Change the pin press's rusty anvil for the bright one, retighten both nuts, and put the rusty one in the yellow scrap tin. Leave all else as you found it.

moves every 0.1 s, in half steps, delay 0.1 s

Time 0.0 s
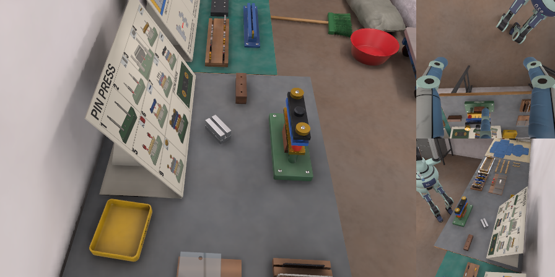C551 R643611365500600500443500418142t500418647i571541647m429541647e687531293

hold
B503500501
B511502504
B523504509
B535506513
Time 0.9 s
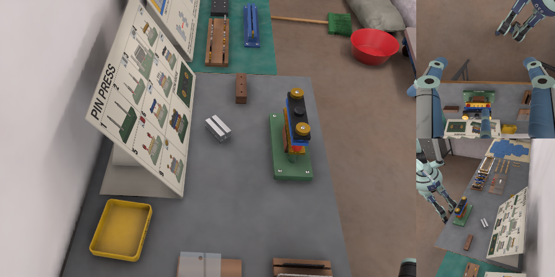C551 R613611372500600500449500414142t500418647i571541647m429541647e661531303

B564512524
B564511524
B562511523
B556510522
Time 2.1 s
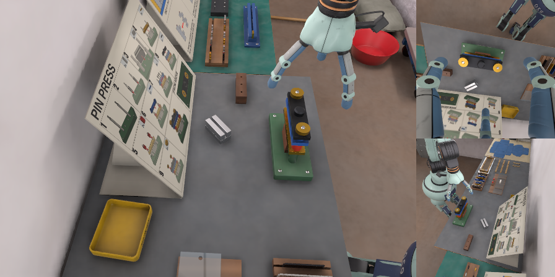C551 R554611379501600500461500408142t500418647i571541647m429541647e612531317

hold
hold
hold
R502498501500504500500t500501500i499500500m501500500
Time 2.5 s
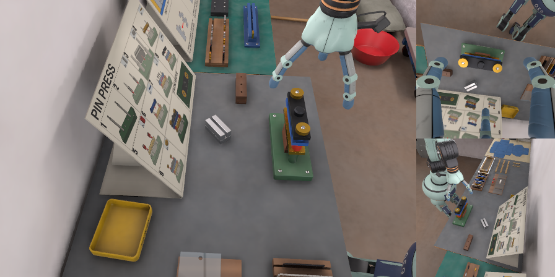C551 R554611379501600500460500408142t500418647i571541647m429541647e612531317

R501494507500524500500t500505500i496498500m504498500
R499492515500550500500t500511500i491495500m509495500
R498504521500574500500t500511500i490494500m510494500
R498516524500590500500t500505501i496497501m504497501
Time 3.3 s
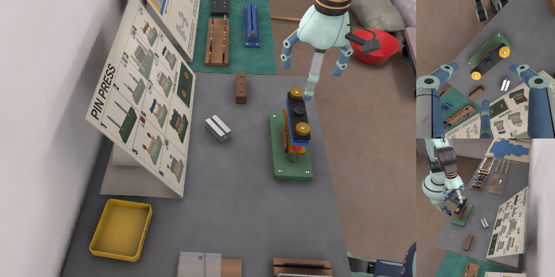C551 R554616387501600499400501493104t500436647i551529648m449529648e607532322

R500524521499598502500t500507499i492496499m508496499
R500526521500600500500t500509500i490495500m510495500
R499526520500598500500t500511500i490495500m510494500
R499526520500596500500t500509500i490494500m510494500
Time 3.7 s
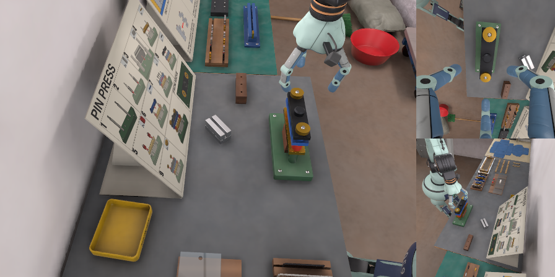C551 R554622392500600499422500563084t500446647i542524647m458524647e605534326

R500526518500598500500t500507500i490494500m510494500
R500526518500596500500t500508500i490494500m511494500
R500528516500594500500t500512500i490494500m510494500
R500530513500588500500t500512500i495497500m505497500
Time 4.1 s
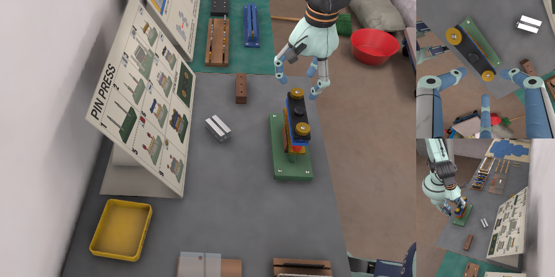C551 R554628396500600499485501599058t500458647i530517647m471517647e602536330

R500528509502558501500t500512500i496498500m503498500
R500526504503528499500t500509498i487492495m513492495
R500516500500510500500t500519493i473484487m527485487
R500506500500502500500t500504499i496498499m504498499
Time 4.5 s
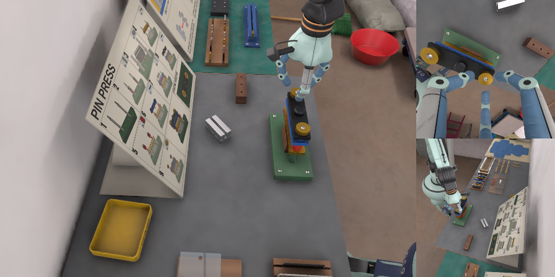C551 R554633397500600500513500599025t500473644i516509643m484509643e601537332

Rt500497502i510506504m490506504
hold
Rt500498502i508504503m492504503
R500506500i502501501m498501501
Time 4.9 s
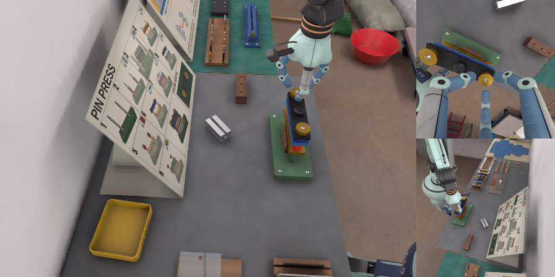C551 R554633397500600500513500599040t500471646i524514646m476514646e601537332

R501512498t500500501
R501514498t500504499i493496498m507496498
R500512500t500501500i499500500m501500500
R500508500t500507498i492496497m508496497
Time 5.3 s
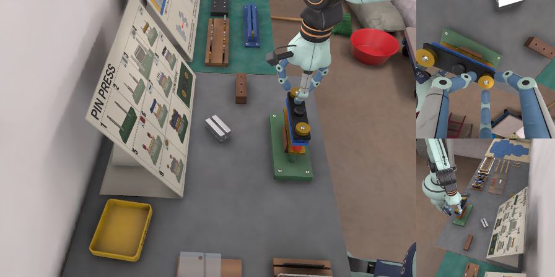C551 R554636397500600500513500599033t500474646i521512646m479512646e601537332

Rt500500501i502501501m498501501
hold
R500500500t500503501m501499502
Rt500505500
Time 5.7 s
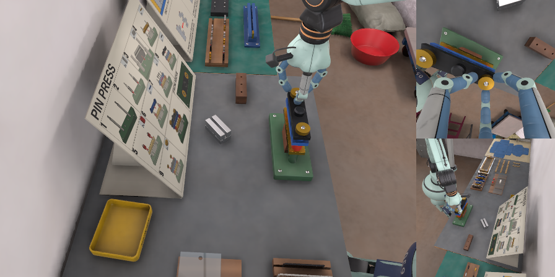C551 R554636397500600500513500599034t500475647i522513647m479512647e601537333

Rt500506500m505497500
Rt500502499i497499499m503498499
Rt500507497i489494496m510495495
Rt500510495i486492494m512493493
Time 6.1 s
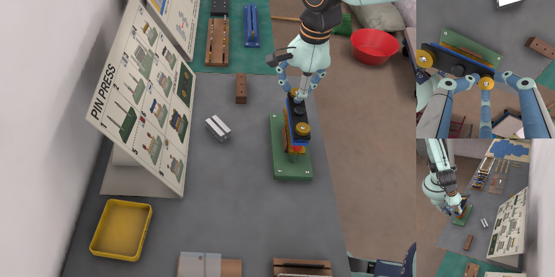C551 R554636397500600500513500599026t500480646i519512646m482510647e601537333

Ri490494496
Rt500510495i489494495m513492493
R500498500500498500500t500511495i488493494m514491493
R500498500500486500500
R500498500500474500500
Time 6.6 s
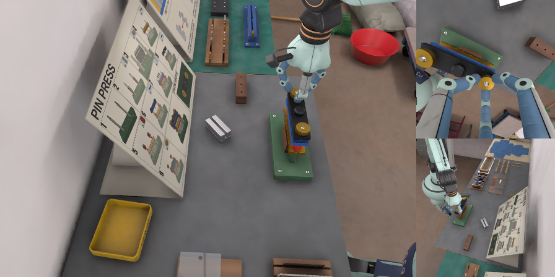C551 R554636397500600500509500600024t500481646i518511645m483510646e601537333

R500498500500466500500
R500500500500460500500
R500500500500452500500
R500498500500442500500
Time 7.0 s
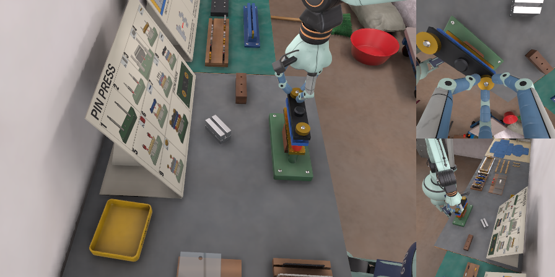C551 R554636397500600500478500598024t500481646i518511645m482509646e600537333

R500498500500432500500
R500498500500420500500
R500498500500406500500t500511495i488491494m516492492
R500498500500398500500t500513494i486489492m518491490
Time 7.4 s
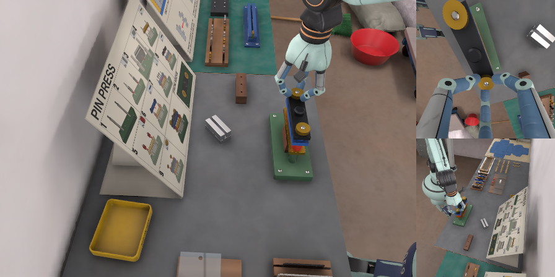C551 R554636397500600500427500568024t500481646i517511645m482509646e600537333

R498498499500394500500t500515493i484488491m520490489
R498498499502394501500t500516492i483488490m520489488
R501498498502394501500
R501498498501394498500
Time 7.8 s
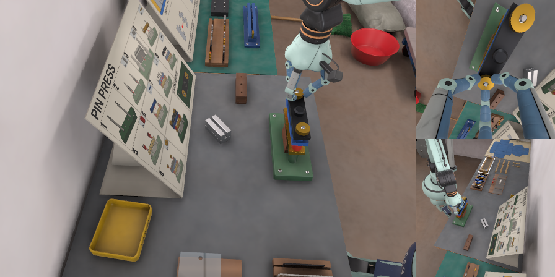C551 R554636397499600500400499494023t500481646i517511645m482509646e601537333

R499498497501392498500
R501498498500392500500
R501498498500390500500
R501498498502392501500
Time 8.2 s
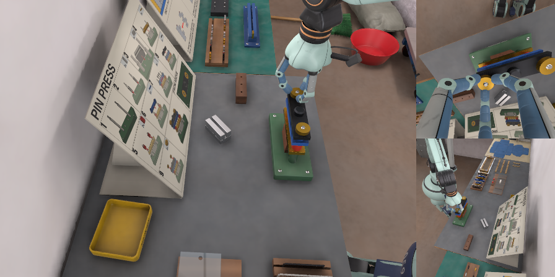C551 R554636397500600500436500423023t500481646i517511645m482509646e600537333

R501498498502392501500
R501498498501394498500
R501498498501394498500
R501498498500400500500t500512495i488491494m516492492
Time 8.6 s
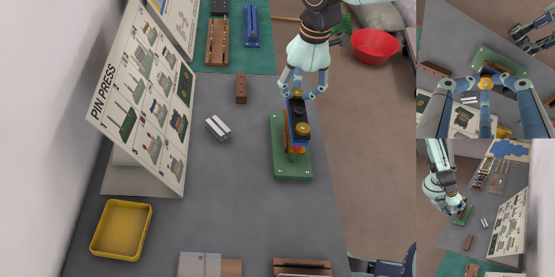C551 R554636397500600500511500401023t500481646i517510645m482509646e600537333

R501498498500432500500t500504498i496497498m506497498
R501500498500480500500t500499500i501501500m499501500
R501500498500538500500t500497500i502502500m497502500
R500500500500586500500t500497500i503502500m497502500
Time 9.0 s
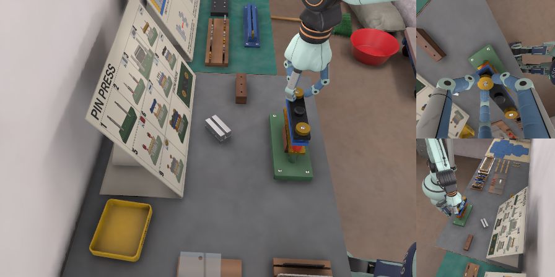C551 R554636397500600500528500404028t500478646i519511645m481510646e600537333

R500500500500608500500
R500500500500610500500i501500500
R500500500500610500500t500498500m498502500
R500500500499610502500i501500501
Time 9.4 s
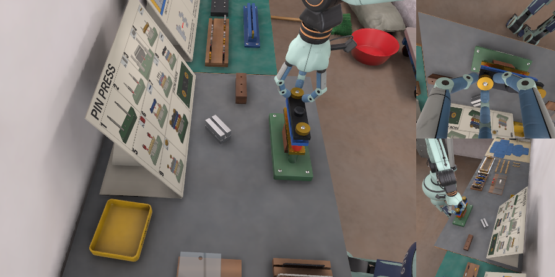C551 R554636397500600500449500414032t500476646i520512645m478511646e601537333

R500500500499612502500t500498500i502501501
R502500501498610499500m499501500
R500500500498610499500
R500500500500610500500
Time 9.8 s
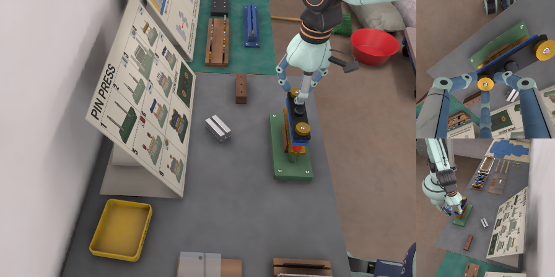C551 R554636397500600500402500481036t500474646i522513646m477513646e600537333

R500500500499610502500
R500500500499608502500
R500500500498610499500
R500500500498610499500
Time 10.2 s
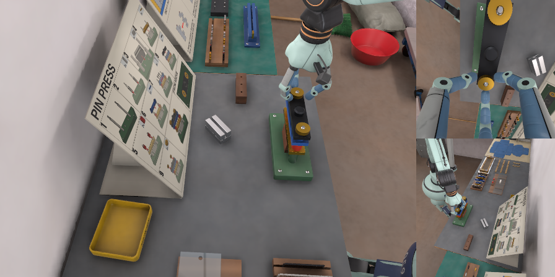C551 R554636397500600500419500559036t500474646i522513646m477513647e600537333

R500500500500612500500
R500500500500610500500
R500500500499610502500
R500500500499608502500
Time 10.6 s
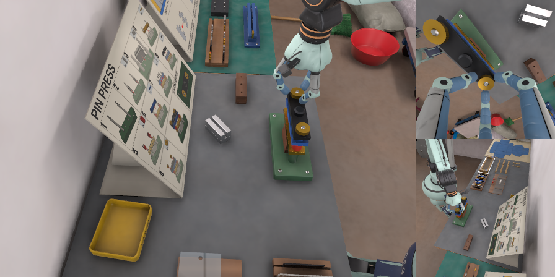C551 R554636397500600500490500599036t500474646i522513646m477513647e600537333

R500500500500610500500
R500500500500610500500
R500500500500610500500
R500500500500610500500
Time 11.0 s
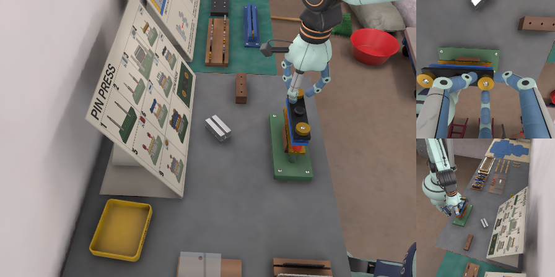C551 R554636397500600500567500574036t500474646i522513646m477513647e600537333

R500500500500608500500
R500500500499610502500
R500500500499610502500
R500500500500608500500
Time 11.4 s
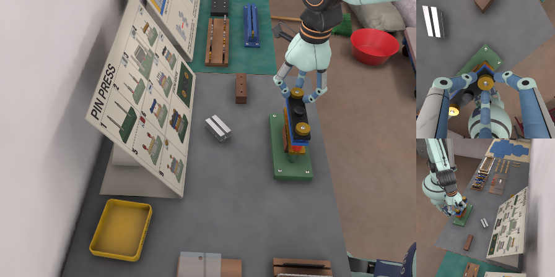C551 R554636397500600500600500500036t500474646i522513646m477513647e601537333

R500500500498608499500
R500500500498602499500t500504500i497498500m504498500
R500500500500568500500
R500500500500528500500t500504500i497498500m504498500
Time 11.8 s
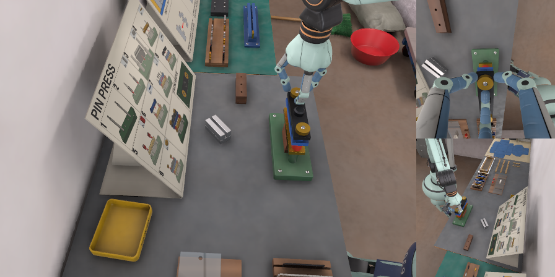C551 R554636397500600500577500436031t500477646i520512646m479512647e600537333

Rt500504500i496498500m504498500
R500500500t500502500i497498500m504498500
Rt500501500i500499500m501500500
Rt500507497i492495496m509495496
R500500500500492500500t500514493i484491491m516491490
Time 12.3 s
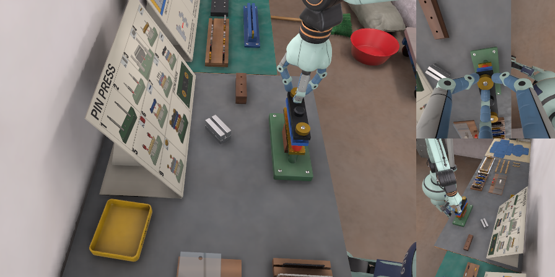C551 R554636397500600500575500434026t500479647i518510646m482510647e600537333

R500500500500454500500t500517491i480488488m521488487
R500500500502414501500t500516492
R500498500502394501500
R501498498500388500500
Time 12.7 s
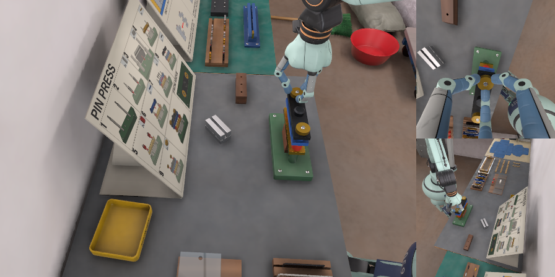C551 R554636397500600500598500481023t500480646i517510645m483509646e601537333

R500498500500388500500
R500498500500390500500
R501498498502392501500
R501498498502388501500
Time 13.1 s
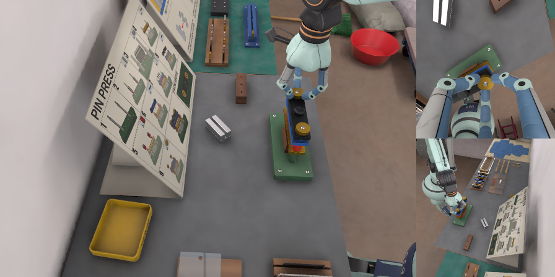C551 R554636397500600500580500560023t500480646i517510645m483509646e601537333

R500498500500388500500
R500498500501390498500
R501498498500390500500
R501498498500388500500
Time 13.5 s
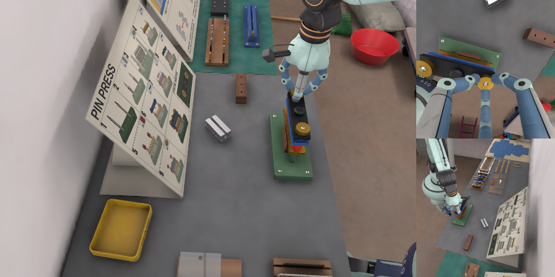C551 R554636397500600500508500600023t500480645i517510645m483509646e600537333

R501498498500390500500
R501498498502390501500
R501498498502390501500
R501498498501392498500
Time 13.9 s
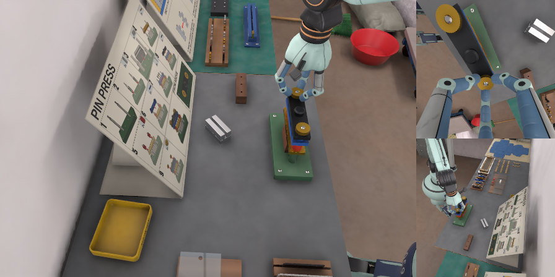C551 R554636397499600500432499573023t500481645i517511645m483510646e601537333

R500498500501390498500
R501498498500392500500
R501498498500390500500
R501498498500388500500
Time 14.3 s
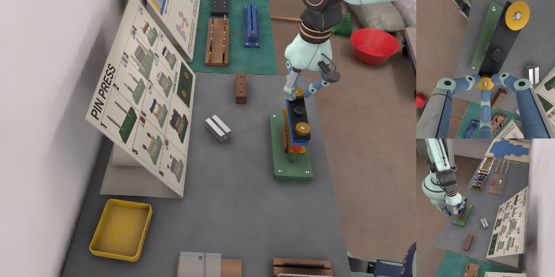C551 R554636397500600500400500499023t500480645i516511645m483509646e601537333

R501498498501392498500
R501498498503392499500
R500498500500390500500
R500498500500390500500
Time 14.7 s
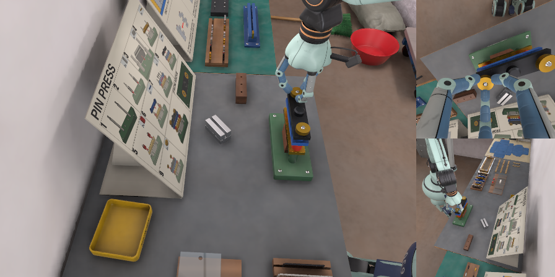C551 R554636397500600500433500426023t500480645i516511645m483509646e600537333

R500498500500388500500t500515493i483487489m521490488
R501498498502390501500
R500498500502392501500
R500498500500396500500t500512495i486490492m515492492
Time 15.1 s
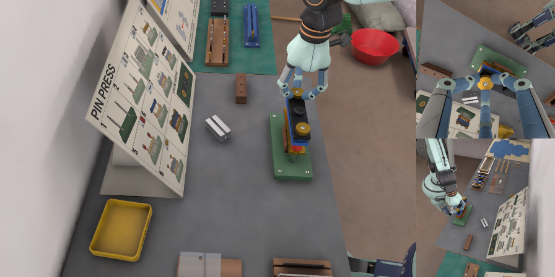C551 R554636397500600500511500401023t500480646i517510645m483509646e601537333

R500498500500434500500t500504499i495497498m505497498
R500498500500480500500t500499500i501501500m499500500
R500500500500538500500t500497500i502502500m497502500
R500500500500586500500t500497500i503502500m497502500
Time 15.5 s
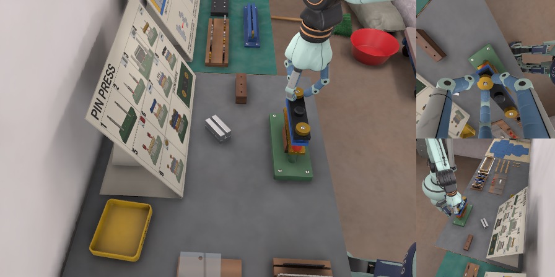C551 R554636397500600500527500404027t500478646i519511646m481511646e600537333

R501500498500606500500
R501500498500610500500
R500500500500612500500t500499500i502501500m498501500
R499500502498610499500t500498500
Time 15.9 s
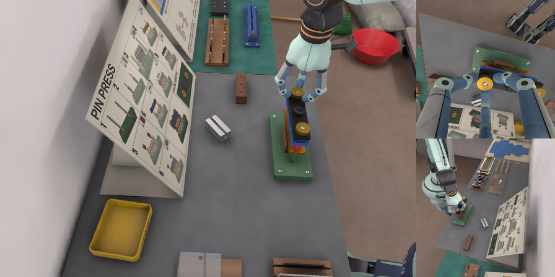C551 R554636397500600500448500415032t500476646i521513646m479512646e601537332

R500500500497610501500m499501500
R500500500500608500500i501500500m499501500
R500500500500610500500t500499500
R500500500500610500500
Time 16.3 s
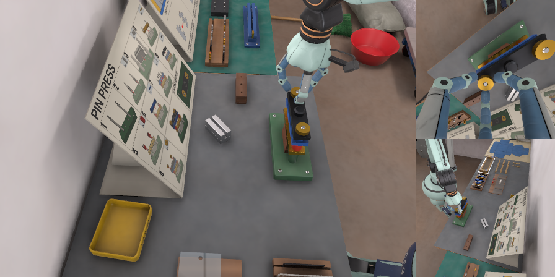C551 R554636397500600500402500481035t500474646i522513646m477513646e601537332

R500500500499612502500
R500500500499608502500
R500500500498610499500
R500500500498608499500
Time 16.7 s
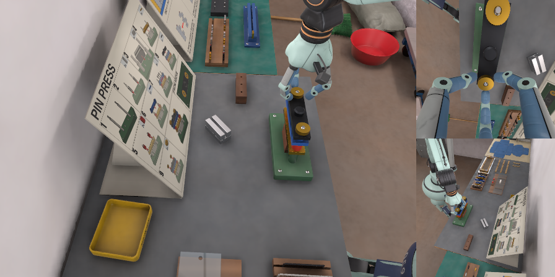C551 R554636397500600500420500559036t500474646i522513646m477513646e601537333

R500500500499612502500
R502500501499612502500
R500500500500610500500
R500500500500610500500
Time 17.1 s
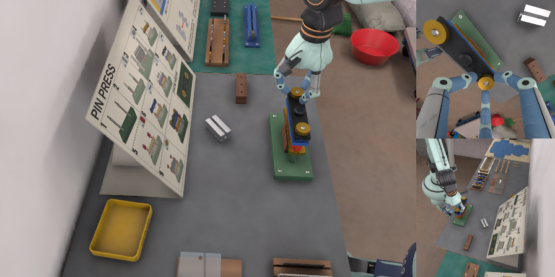C551 R554636397500600500490500600036t500474646i522513646m477513646e601537333

R500500500500610500500
R500500500499608502500
R500500500499610502500
R500500500498612499500
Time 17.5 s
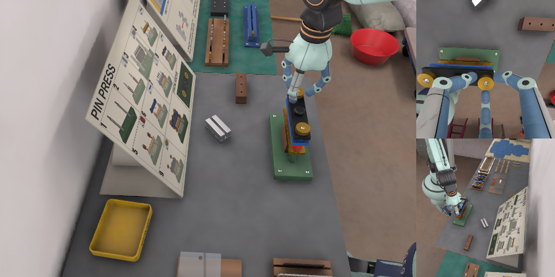C551 R554636397500600500567500574036t500474646i522513646m477513646e601537332

R500500500498612499500
R500500500500610500500
R500500500500612500500
R500500500500610500500
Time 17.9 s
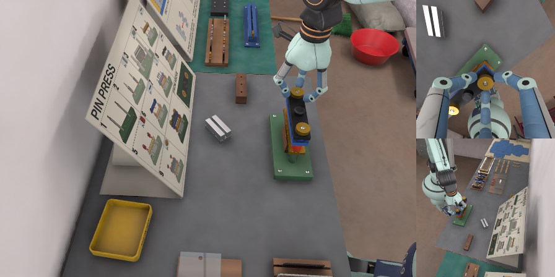C551 R554636397500600500600500499036t500474646i522513646m477513646e601537333

R500500500500610500500
R500500500500602500500t500504500i497498500m504498500
R500500500500568500500
R500500500500528500500t500504500
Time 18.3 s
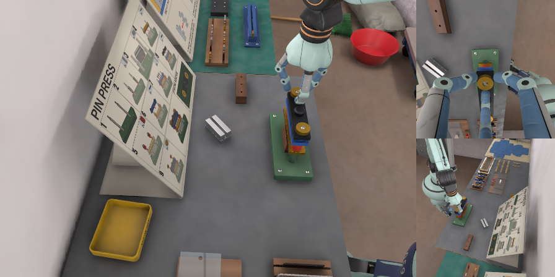C551 R554636397500600500576500435031t500476646i520512646m479512646e601537333

Rt500504500i497498500m504498500
Rt500504500m504498500
Rt500499500i497498501
Rt500503499i497498499m504498499
Rt500510496i489494495m511493494
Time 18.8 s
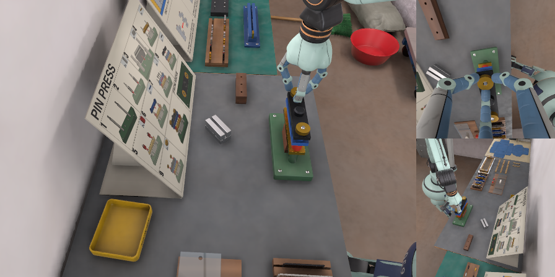C551 R554636397500600500574500433025t500479647i518510646m482510647e601537333

Rt500517492i482490489m519489489
R500500500500476500500t500513495i486492493m515491492
R500500500500430500500t500512495
R500500500500400500500
R501500498500392500500t500512494i487491492
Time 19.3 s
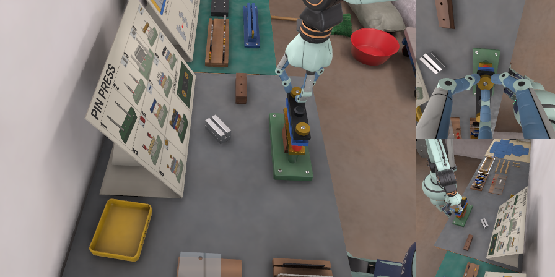C551 R554636397500600500596500471023t500480646i517510646m483510646e601537333

R501500498500390500500t500514493i484490491m518490490
R500500500500390500500t500516492i482489489m519489488
R500498500502390501500t500517492i481488488m520489488
R501498498502388501500
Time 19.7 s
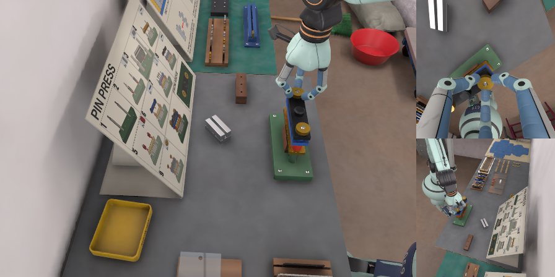C551 R554636397500600500586500552023t500480646i517510646m483509646e601537333

R501498498500390500500
R501498498501392498500
R501498498500390500500
R501498498500390500500
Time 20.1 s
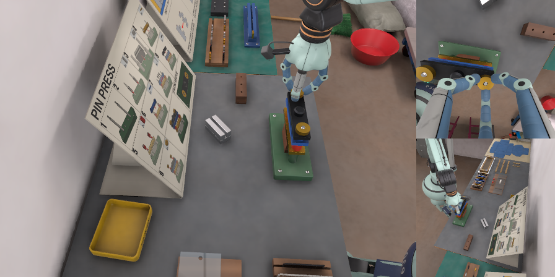C551 R554636397500600500520500598023t500481646i517510646m483510646e601537333

R500498500500390500500
R500498500500390500500
R501498498502390501500
R501498498502390501500
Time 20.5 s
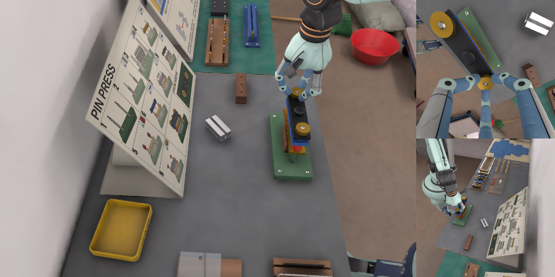C551 R554636397500600500441500581023t500481646i517510646m483510646e601537333

R501498498501388498500
R500498500501390498500
R500500500500388500500
R500498500500388500500
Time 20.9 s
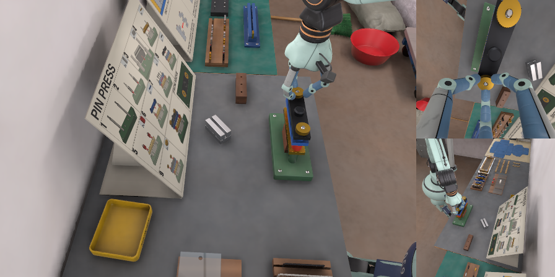C551 R554636397500600500400500510023t500481646i517510646m483510646e601537333

R500498500500390500500
R501500498502392501500
R501498498502390501500
R500498500501390498500
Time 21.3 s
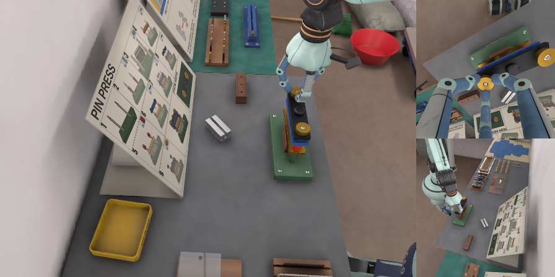C551 R554636397500600500426500433023t500481646i516510645m483510646e601537332

R500498500501390498500
R501498498500390500500
R501498498500390500500
R500498500502388501500t500516493i483487489m521489488
